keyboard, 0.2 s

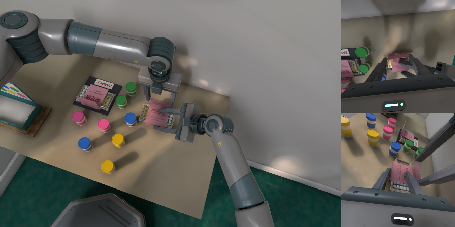R -3 738 313, -70 63 33, 22 -26 94, 56. L -1 691 375, 1 100 1, 97 0 -25, 79. Base. Camera 1566, 5 91 42, 100 -6 0

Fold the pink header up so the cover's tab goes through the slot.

R> x1 L> f1 z11
